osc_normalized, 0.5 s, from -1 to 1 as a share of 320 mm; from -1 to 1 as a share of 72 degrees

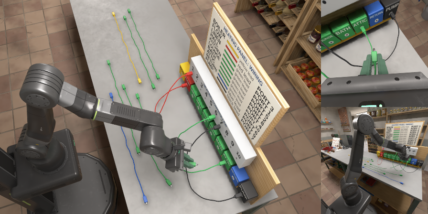R 607 -316 170, 56 -26 -79, -41 -91 0, 13. Base. Camera 377 -622 1178, 18 49 -85, 94 -35 0

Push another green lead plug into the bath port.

[0.183, 0.054, -0.104, 0.004, -0.002, 0.294, 1.00, 0.000, 0.000, 0.000]
